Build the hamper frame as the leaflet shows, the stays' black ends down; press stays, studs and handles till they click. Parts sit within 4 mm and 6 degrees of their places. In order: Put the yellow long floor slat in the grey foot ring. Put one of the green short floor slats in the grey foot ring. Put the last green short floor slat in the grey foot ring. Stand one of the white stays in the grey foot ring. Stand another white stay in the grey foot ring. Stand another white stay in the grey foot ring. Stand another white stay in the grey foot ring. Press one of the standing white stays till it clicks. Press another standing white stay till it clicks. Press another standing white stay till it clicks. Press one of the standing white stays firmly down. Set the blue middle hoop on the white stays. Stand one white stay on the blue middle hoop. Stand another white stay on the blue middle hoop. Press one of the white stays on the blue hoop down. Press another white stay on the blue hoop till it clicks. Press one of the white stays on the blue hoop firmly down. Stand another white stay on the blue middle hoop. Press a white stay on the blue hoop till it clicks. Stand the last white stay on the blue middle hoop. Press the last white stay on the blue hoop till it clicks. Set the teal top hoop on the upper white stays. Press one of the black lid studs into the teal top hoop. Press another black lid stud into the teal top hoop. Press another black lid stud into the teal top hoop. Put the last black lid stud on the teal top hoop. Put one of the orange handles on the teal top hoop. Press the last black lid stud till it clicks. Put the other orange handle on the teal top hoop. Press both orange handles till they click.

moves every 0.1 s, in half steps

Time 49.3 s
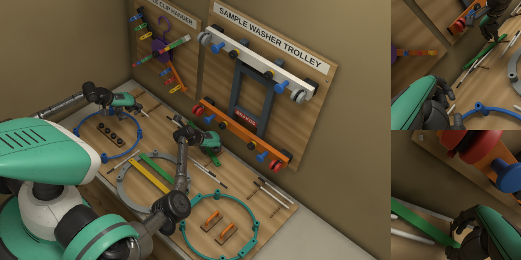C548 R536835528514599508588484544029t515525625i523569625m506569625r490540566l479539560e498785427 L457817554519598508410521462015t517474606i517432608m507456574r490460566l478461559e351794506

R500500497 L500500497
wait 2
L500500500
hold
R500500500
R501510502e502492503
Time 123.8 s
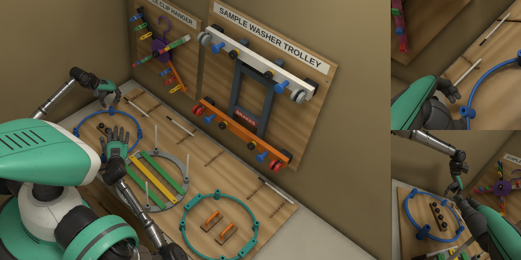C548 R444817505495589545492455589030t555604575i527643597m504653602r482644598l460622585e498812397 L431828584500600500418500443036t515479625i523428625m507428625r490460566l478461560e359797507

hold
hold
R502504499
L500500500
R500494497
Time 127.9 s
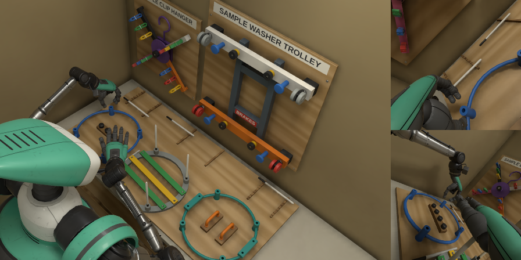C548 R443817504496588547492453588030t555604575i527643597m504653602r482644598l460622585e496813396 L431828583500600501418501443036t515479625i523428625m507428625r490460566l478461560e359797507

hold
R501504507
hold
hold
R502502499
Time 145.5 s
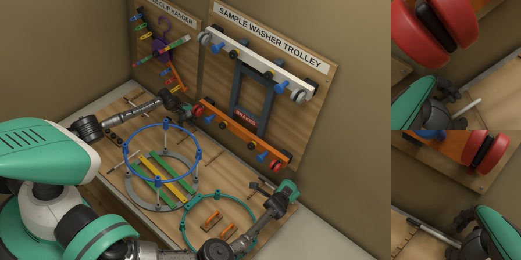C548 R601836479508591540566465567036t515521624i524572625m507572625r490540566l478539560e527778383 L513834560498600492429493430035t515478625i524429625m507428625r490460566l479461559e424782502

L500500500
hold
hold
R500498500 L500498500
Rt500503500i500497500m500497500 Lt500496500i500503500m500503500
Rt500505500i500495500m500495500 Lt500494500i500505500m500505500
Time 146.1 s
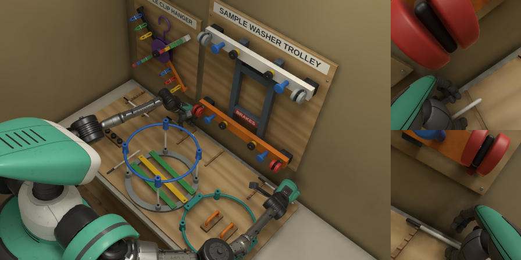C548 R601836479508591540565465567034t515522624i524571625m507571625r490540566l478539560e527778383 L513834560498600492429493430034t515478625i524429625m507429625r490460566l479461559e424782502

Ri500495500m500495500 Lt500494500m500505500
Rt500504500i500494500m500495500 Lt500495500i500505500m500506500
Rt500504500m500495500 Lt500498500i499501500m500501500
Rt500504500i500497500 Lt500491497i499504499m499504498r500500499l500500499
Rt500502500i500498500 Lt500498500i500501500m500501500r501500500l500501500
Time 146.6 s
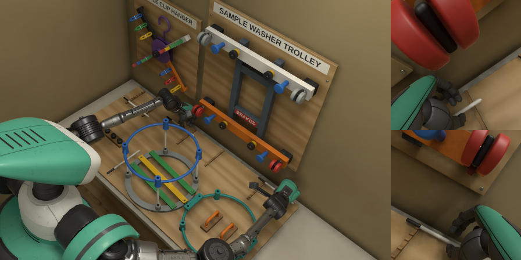C548 R601836479508591540565465567020t515529624i524563626m507563625r490540566l478539560e527778383 L513834560498600492429493430019t516470624i523435625m506435625r490460566l479461559e424782502

Rt501508498i499495499m499496498r500500498l500500499 Lt500492498i500504499m500505499r500500499l500500499
Rt500502500i500499500m500499500r500501500l501500500 Lt501487496i499507498m500507498r500500497l501500497
Ri500501500m500501500r500500501 Lt500501500i500500501m500501500r500500501l500500501
R500500500r500500501 L500500500t499507502m500497501
R501508504 L499510498i501497501r500500502l500500502
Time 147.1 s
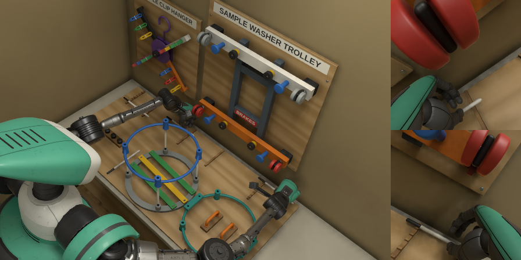C548 R601836479508591540565465567016t515531624i524562625m506562625r490540566l479539560e527778384 L513835560498600492429493430011t516465623i523438625m506439624r490460566l478461559e424782502

R499518508501498502500t500499500 L499522498
R499522511 L499528498
R500522510 L499524498
R499514506
L500504500
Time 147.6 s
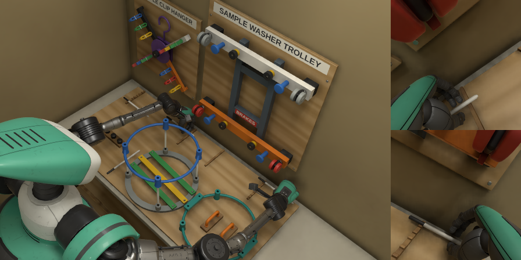C548 R601841481507591541565465567016t515532624i524562625m506563625r490540566l479539560e525782389 L513840559498600492429493430016t515469624i524438625m506437625r490460566l479461560e425783501

R500504500
L502500499
Rt500498501
hold
Rt500500501i500497500m500498500 Lt500497500i500502500m500502500
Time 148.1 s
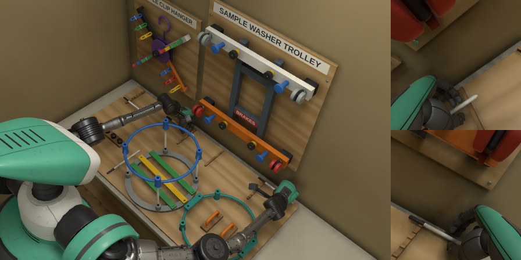C548 R601841481507591540565465567016t515532624i524562625m506563625r490540566l479539560e525782389 L513840559499600492429493430016t515469624i524438625m506437625r490460566l479461560e425783501

Rt500504500i500495500m500496500 Lt500495500i500504500m500504500
Rt500505500i500495500m500496500 L501500502t500495500i500504500m500504500
Rt500505500i500495500m500495500 Lt500495500i500504500m500504500
Rt500504500i500495500m500495500 Lt500496500i500504500m500504500
Rt499499500i500494500m500495500 Lt500496500i500505500m500505500
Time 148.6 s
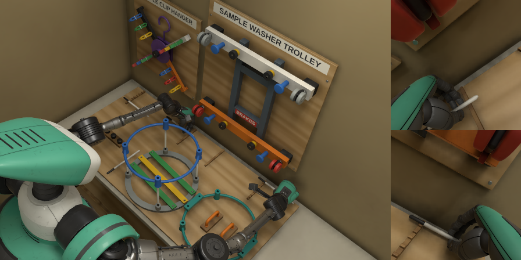C548 R601841481507591540565465567005t516536625i524556626m507557626r490540566l479539560e525782389 L513840559498600492429493430006t515463625i524443626m506443625r490460566l479461560e425782501

Rt500502499i500498499m500500499 Lt500496498i499501499m500501499
Rt500510497i499495498m499497498r500500499l500500499 Lt501488495i498504498m499504497r500500498l500500498
Rt502519493i498493496m499494496r500500497l500500497 Lt502480492i498508497m499507496r500500497l501500497
Rt502522492i497489496m499491496 Lt503480492i498510496m499509495r500500497
Rr500500497l501500497 Lr500500497l501499497
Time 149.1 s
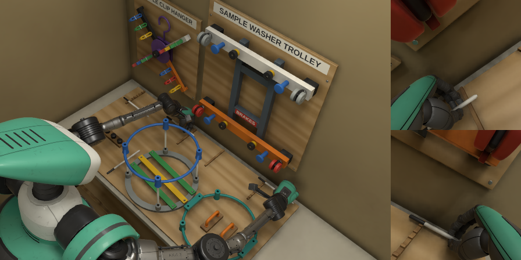C548 R601841481507591540565465567002t516538624i524556626m506556625r490540563l479539557e525782389 L513840559498600492429493430003t515461624i523443625m506443625r490460563l479461557e425782501

Rt502520492i497489496r500500497l501501497 Lm500510496r500500497
Ri497488495r500500497 Lr500500497l500500498
Rr500500497l500500498 Lr500500497l500500498
Rr500500497l500500498
R500498500 L500498500t502481492m499509495r500499497l500499498
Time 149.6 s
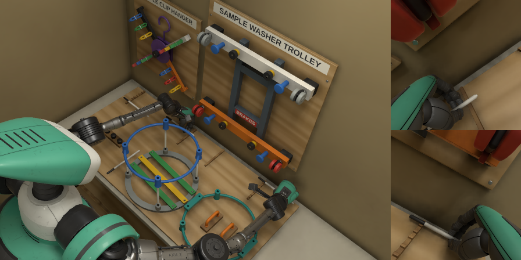C548 R601841481507591540565465567002t515538624i523555626m506556625r491540559l479540553e525782389 L513840559498600492429493430002t515461624i523443625m507443625r490460559l479460553e425782501

R502480499502500499500 L500486500
R500462490503500498500r499501498l500501499 L499472498
R488458459507494489500e522478411 L493466491499498498500r499499499l500499499
R473464427512488480500 L481470479496496495500
R457466419516482472500r500502499l500501499 L470476468491494492500
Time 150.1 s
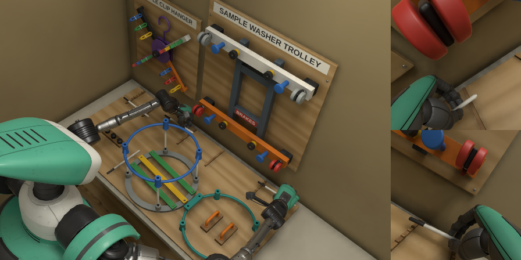C548 R598832471515587547557454568002t515538624i523555626m506556625r490541557l479541552e528778372 L511834556501599490430494429002t515461624i523443625m506443625r490459557l478458552e420787503

R448456434517480466500 L463476460487492490500t502482493r500499499
R446450451514478466500 L454476455483488485500
R444446465513478465500 L449472454480486480500e422550501
R437438475513474462500 L445462456477484477500
R428428480512470457500 L445450462475484474500
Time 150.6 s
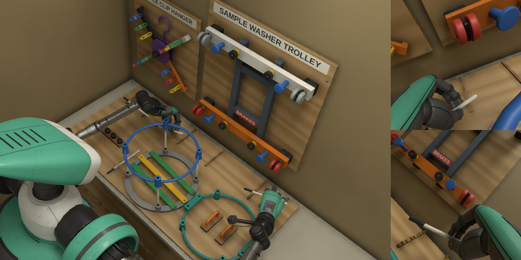C548 R583817460531572562522432570002t515538624i523555626m506556625r490542556l478542551e518789347 L499825544521594474438493422002t515461624i523443625m506443625r490458556l478458551e400801503

R421422483513468455500 L449442474474484470500
R416416490513466452500 L456436486474486467500
R411418496510466451500e461534480 L468428498474486467500
R410420502510464451500e472522487 L475422507476488466500
R408420506510462454500 L481418512477490464500
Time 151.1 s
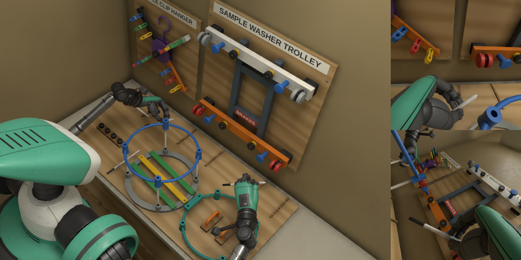C548 R559794460536551578468428561002t515538624i523555626m506556625r490542556l478542551e506798339 L490805541552575459446492416002t515461624i523443625m506443625r490458556l478458551e388808500

R407422507510462454500 L490414516478492466500
R404426507508462455500 L494416515481494466500
R402428505508462455500e506500508 L498414514483496465500
R400430505509460457500e513496510 L502416509483498465500
R400434505509458457500e519494518 L505416503483500465500
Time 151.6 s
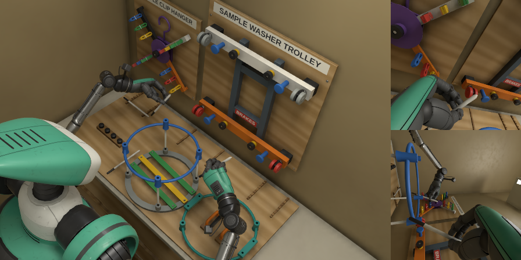C548 R532774462523532592424447537002t515538624i523555626m506556625r490542556l478542551e506799340 L490781544574546451447494415002t515461624i523443625m506443625r490458556l478458551e390808500

R397440505508458455500e524490524 L506416495483502465500
R394444502508456455500e527486527 L506418485483504465500
R394452497508456458500 L505424468483506465500
R393458493508456458500 L503432455483508465500
R392470488508456458500 L500452442485510468500
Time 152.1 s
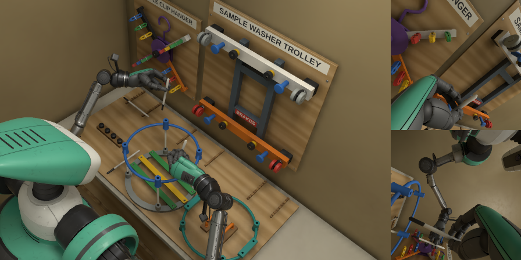C548 R502761462496521598401483499002t515538624i523555626m506556625r490542556l478542551e513796347 L492759536580512442442498419002t515461624i523443625m506443625r490458556l478458551e397810496

R398484486506458462500e524486534 L499472440486510473500e496528465
R426506487505468473500e512494519 L499500457490506485500e476522479
R457524491503482485500t501519492r500501499e498506504 L500518480497502492500e477516487
R482520496e494508499 L499516496
R496508498500496500500e498504501 L500508500500502500500
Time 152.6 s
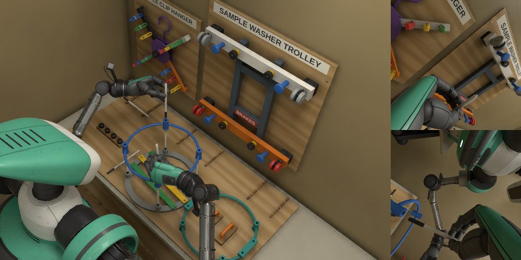C548 R487763460480521596402501480002t514538624i523555626m506556625r490543556l478542551e515795351 L491759528579500439439500421002t515461624i523443625m506443625r490458556l478458551e394815490

L500502500
hold
R498500501
R499506506492500503500 L499510498t501482493r500499500
R499512508487500505500 L502520499
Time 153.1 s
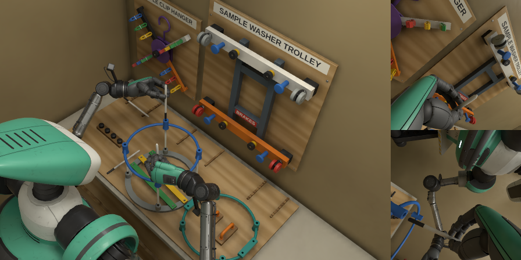C548 R487765460479524595402498479002t514538624i523555625m506556625r490543556l478542551e516795352 L491761528579500438438500421002t515461624i523443625m506443625r490457556l478458551e393815490

R499510506491500505500 L502524499
R500504503 L500520500
R500506500 L499510498
R499510498
R500514500 L500500500
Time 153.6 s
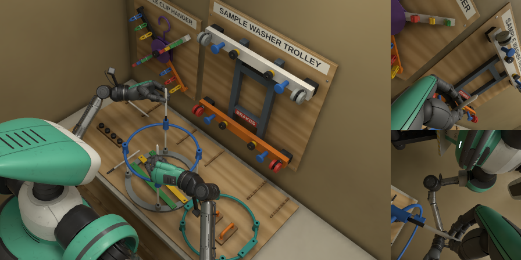C548 R487767461479526594402496479002t514538624i523555625m506556625r490543556l478542551e516795352 L491765528579500438438500421002t514461624i523444625m506443625r490457556l478458551e392817488

R500512500
R500508500
hold
hold
hold
R500514500t504524490i498487494m500488494 L500512500t502477490i498512495m499512494
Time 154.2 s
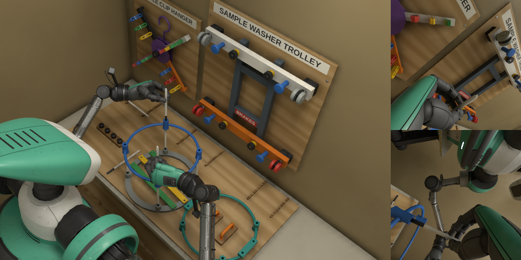C548 R487769461479526594402496479002t514538624i523555625m506556625r490543556l478542551e515796352 L491765528579500438438500421002t514461624i523444625m506443625r490457556l478458551e392816488

R499526498t504525489i498486494 L500526500t502476489
R499528498t504526489m499487494 L500528500m499513493
R499524498t503526488 L497524500
R500530500 L500530500
R501532504497500500500t508527488e494500489 L502536503e482506496
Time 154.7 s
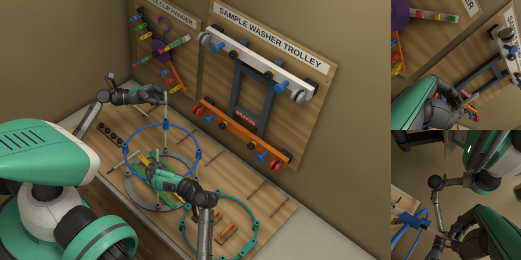C548 R487775460479525594402496479000t510541623i523549623m505554625r490543556l478542551e512798349 L491770527579499438438501421001t518458623i524443625m507442625r490457556l478458551e391818485

R499526506t511527488i497491496m500488493e498498491 Lt501476489i497514495m498513494e482504499
R499510508t506516493i499496498m500491495
Rt505515493i498495498m500491495r500500501
Rt505516493i498494498m500490495 L499500498
Rt505517492i498493497m500489494 Li497512495
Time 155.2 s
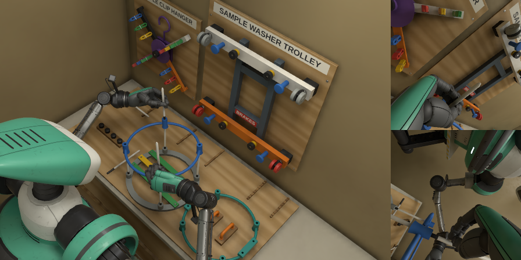C548 R487778461479526594402496479000t512547621i522548623m507554625r490543556l478542551e512798348 L491773528579500438438500421000t517452621i523445625m506449622r490457556l478458551e389819485

Rt506518491i498492496r499500500
R501500502t506519491i498492496m498488494 L500500503m499507497
R501500502t505516493i499494497m498489495r500501498l500501499
Rt504507497i501498499m498494497l500501498
Rt504498500i502502501m499498499r500501498
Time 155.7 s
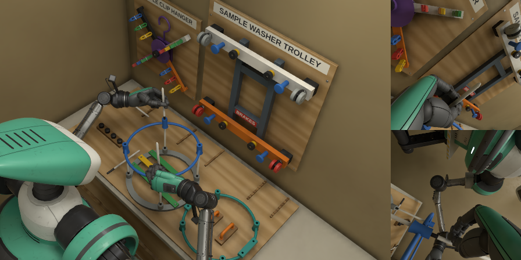C548 R487778461479526594402496479000t513547621i523548623m506554625r490544555l478543550e512798348 L491773528579500438438500421000t516452621i522445625m505451622r490457556l478458551e389819485

Rt503494501i502504502m499500500l501500500
Rr500499502l501499502
Rt502496501i501503501m500501500r500498502l501499503 Lt502486493i499511495m500504497
R500500500t501492502i501506501m500504501r500497503l500499503 Lt500498499i500504498m500497500r500501504l500500502
Rt501488502i500510501m500508501r500500506l501498505 Lt499512503i501495500m501490503r500504506l501502504
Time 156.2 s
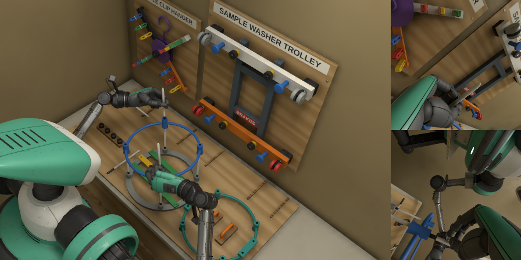C548 R487778460479526594402496479001t515540622i525555626m506557626r490541558l478541552e512798348 L491773528579500438438500421000t516453621i524445625m505449622r490458558l478459553e389819485

Rt500488502i500510500m500508500r500499506l501498507 Lt499517504i500492501m501487504r500502505l501502507
Rt500490502i499507500 Lm501490503
Rt500492502i499503500r500500502l500499504 Lm501495501r500500502l500501504
Rr500500502 Lr500500502
Ri499499500m501499500r500500502l500500501 Lr500500502
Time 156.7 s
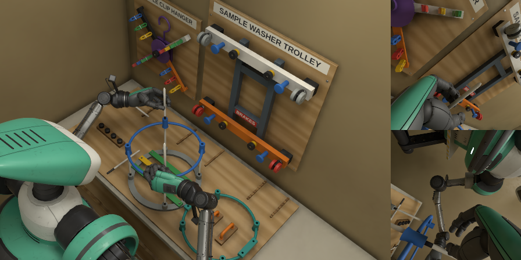C548 R487778460479526594402496479019t516530624i524563626m506564625r490541564l479539560e512798348 L491773528579500438438500421016t515469625i524437625m506437626r490460564l479461559e389819485

R500496503t499497501 L501496502r500500502
R501488504r500499501 L500490503r500500502
R499480506r500499501 L500490503
R498478504t499499500
R498478501t499500500 L500498500
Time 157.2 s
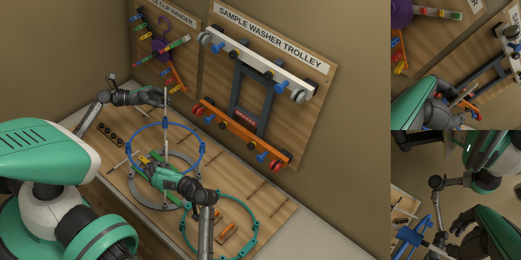C548 R487774461479526594402496479019t515529625i523562626m507563625r490540566l479539560e513797350 L491772529579500438438500421017t515469625i524437626m506437626r490460566l479461560e389818486

R498478501
R498484501t499500500
R501492502t499500500
Rt500501500
R500500500
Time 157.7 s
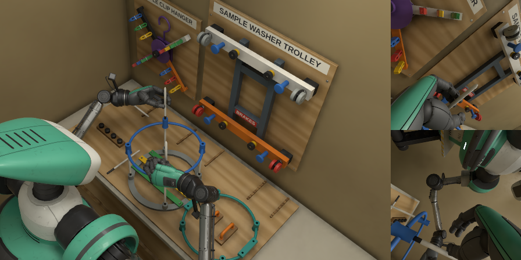C548 R487771461479526594402496479018t515530625i523562626m507563625r490540566l479539560e515796351 L491771529579500438438500421017t515469625i524437626m506437626r490460566l479461560e389818486

hold
hold
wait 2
R498500501t500500499
hold
hold
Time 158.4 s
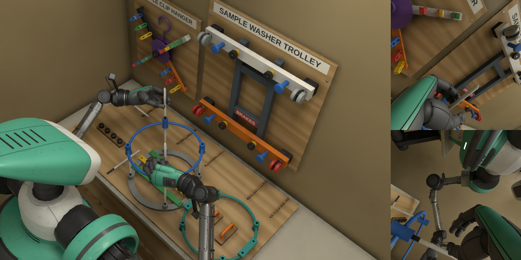C548 R487771461479526594402496479016t515532624i523562626m507563625r490540566l479539560e515796351 L491771528579500438438500421017t515469625i524437626m506437626r490460566l479461560e389818486

hold
R508494504 L496498511
R518490506t499499501 L490498520
R519490508t499498501 L492498516
R520492510t499496502
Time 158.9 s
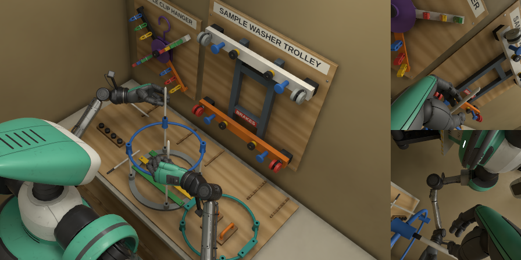C548 R490769463479526594402496479014t515533624i523562626m507563625r490540566l479539560e516796353 L490771531579500438438500421017t515469625i524437626m506437626r490460566l479461560e389817487

R520490510t500496501
R519490508
R512494506t500496501
Rt499495501 Li500502499m500501499
hold
